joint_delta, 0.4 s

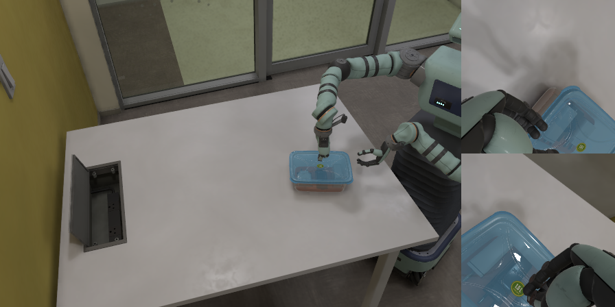R joints 92 56 -75 68 -112 97 141, 591 -256 154, -35 -31 -88, 67 57 -47, 0, tips 10 38 102, 18 41 104, 2 44 104. L joints 67 16 -57 104 56 -89 -118, 498 -146 140, 65 -75 -11, 0 -14 99, 25, tips 13 -21 104, 18 -58 106, 3 -58 105. Torso joints 229. Base. Camera 1626 384 1316, -47 -54 -69, -72 70 -5

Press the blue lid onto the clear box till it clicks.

R542531501551502549514543t501473502i501526501m501523501 L500500500499500501499500t500500500i500500500m500501500
